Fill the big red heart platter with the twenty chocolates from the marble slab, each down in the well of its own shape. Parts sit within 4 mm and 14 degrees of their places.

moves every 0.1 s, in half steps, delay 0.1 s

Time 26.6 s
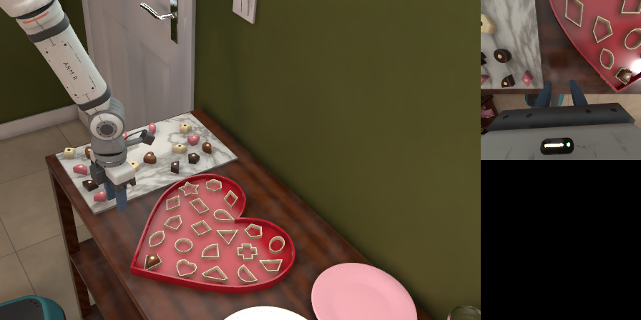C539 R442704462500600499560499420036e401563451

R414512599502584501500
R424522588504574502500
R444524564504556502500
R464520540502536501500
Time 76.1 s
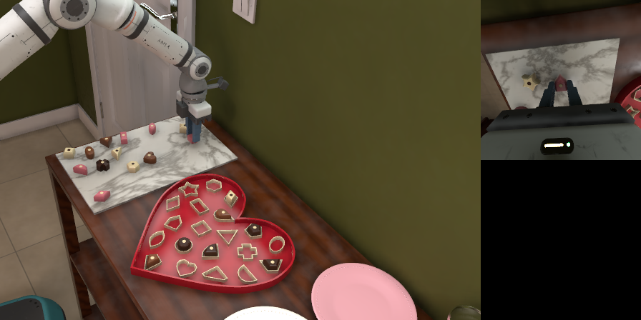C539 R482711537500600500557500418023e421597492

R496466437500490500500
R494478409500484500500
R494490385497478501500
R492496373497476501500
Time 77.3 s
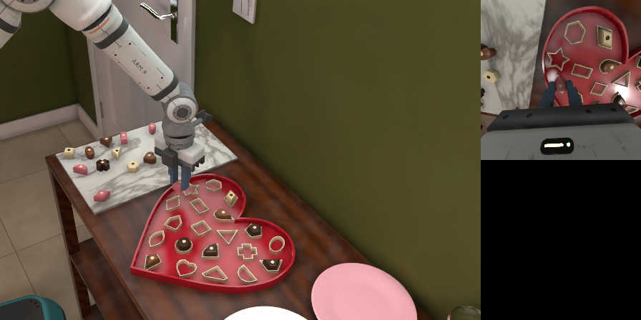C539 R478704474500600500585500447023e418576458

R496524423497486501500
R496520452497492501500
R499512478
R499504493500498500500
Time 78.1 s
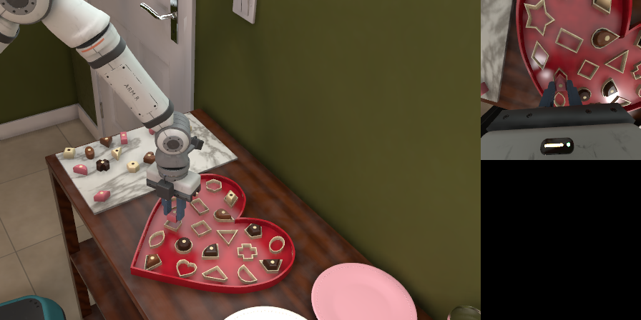C539 R477708457500600500591500458023e420576449

hold
hold
R497512501
R497524501
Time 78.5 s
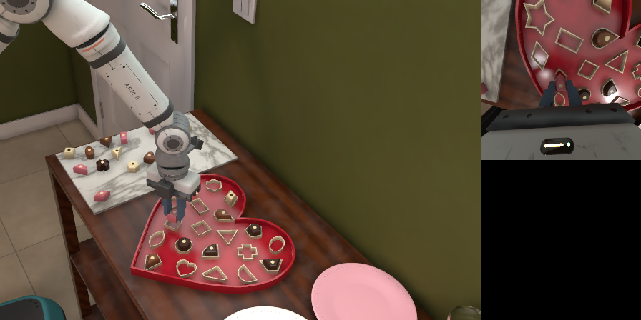C539 R477708457500600499591500458023e420576450

R497530501
R500524500
R500514500
hold
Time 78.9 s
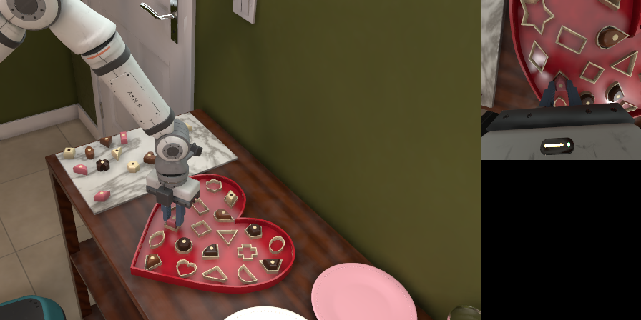C539 R476714457500600499591500458023e423579450

hold
R500500500502502501508
hold
R500500500500500500500
hold
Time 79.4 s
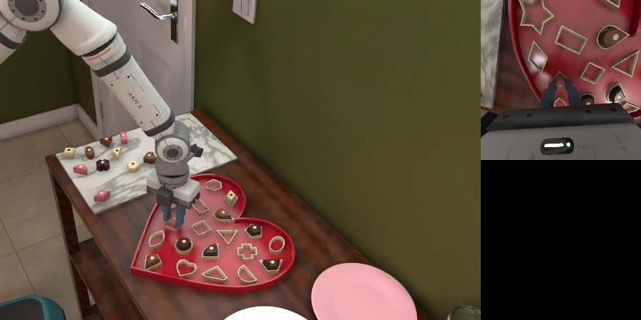C539 R477714457500600500590500457026e423579450

R500500500
hold
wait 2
R500482500500500500510
R499464502
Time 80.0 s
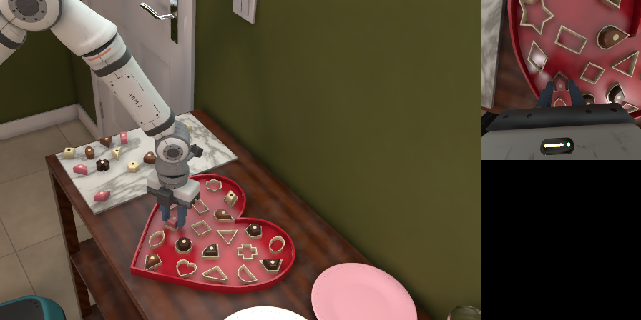C539 R477714457500600500591500458031e423579450

R490454513
R480458528500502500500
R463468556500504500500
R448478579500504500500
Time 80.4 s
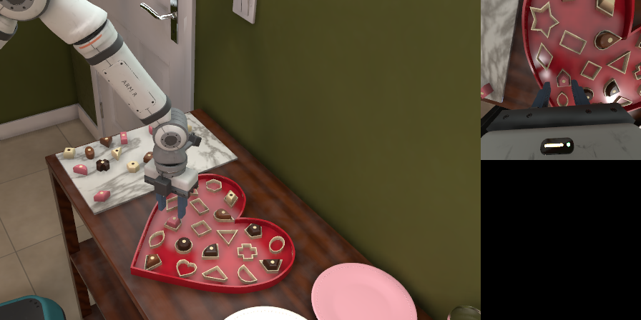C539 R475706459500600500590500457041e418575451

R432490601500504500500
R427496610502506501500
R425500615502506501500
R426502613502506501500
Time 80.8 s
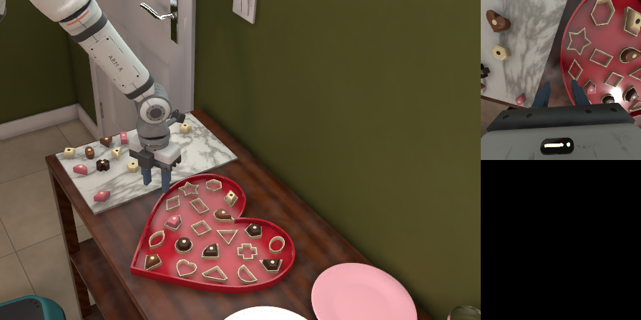C539 R463704478500600499589500454041e410570460

R429512606502506501500
R438520592
R456524568502504501500
R471522544
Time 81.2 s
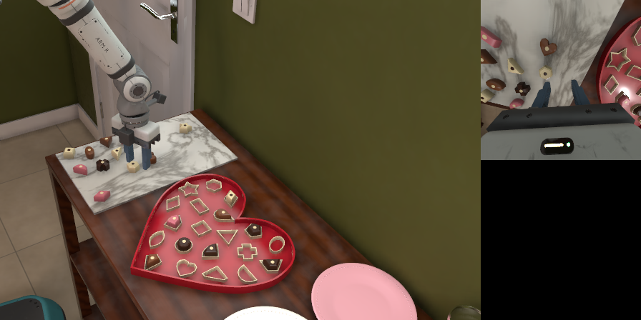C539 R449705498500600500587500451041e404570472

R486514520
hold
hold
hold
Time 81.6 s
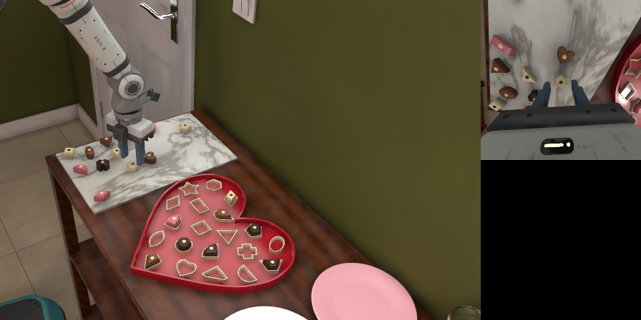C539 R445708504500600500586500450041e404571476

hold
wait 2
R502512501
R502524501
R502528501
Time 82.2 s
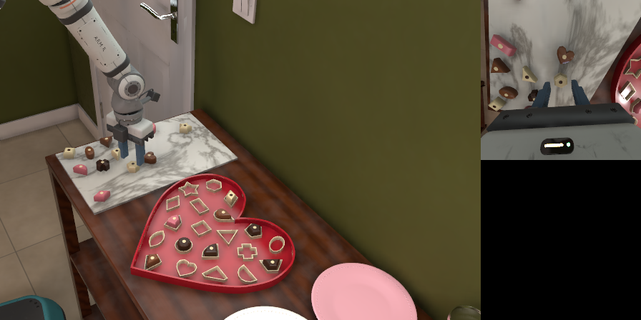C539 R445709504500600500587500450041e404571476

R502522501
R500512500
hold
hold
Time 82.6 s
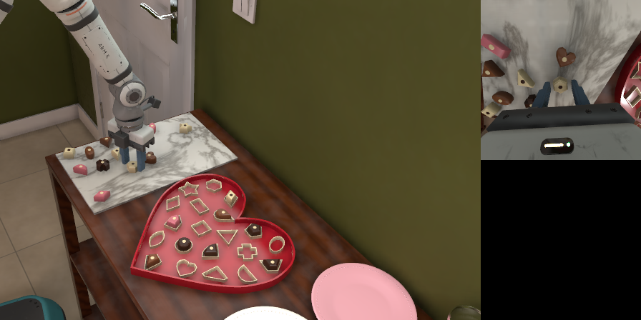C539 R445714504500600500586500450041e407574478

hold
R500500500500500500485
hold
hold
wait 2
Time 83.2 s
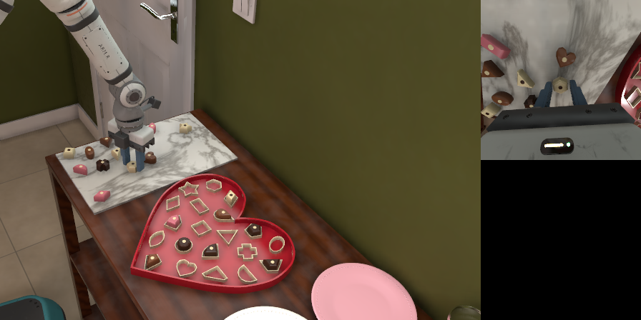C539 R445714504500600500586500450031e407574478

hold
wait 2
R500482500
R503464499
R513454495500496500500
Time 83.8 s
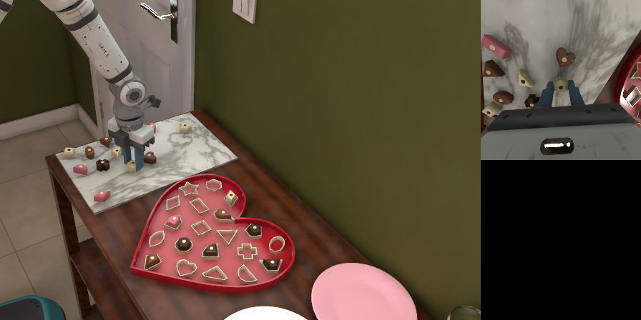C539 R445713504500600500587500450029e406574478

R530458492500490500500
R562468485498480499500
R590478478498470499500
R612490472500462500500
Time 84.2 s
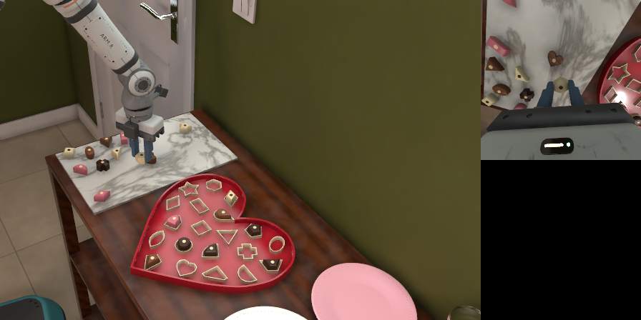C539 R454704502500600500591500458029e405571474

R622498470500458500500
R627500468498456499500
R625500467498458499500
R617510470499460497500
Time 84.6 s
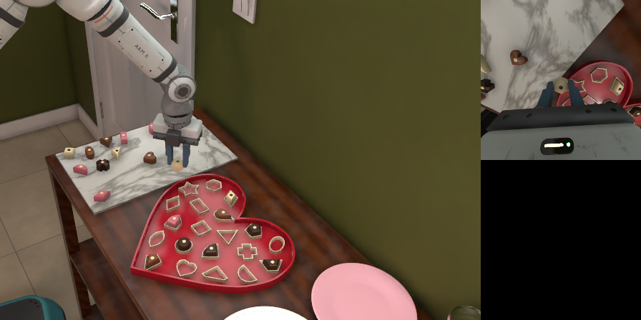C539 R475704497500600500598500483029e416578470

R602520474501466498500
R575526482501474498500
R549522490500484500500
R521512497
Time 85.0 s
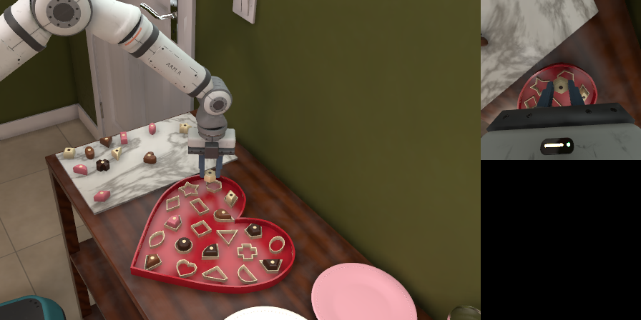C539 R497708492500600500600500508029e428589468

R507502499499498497500
hold
hold
hold
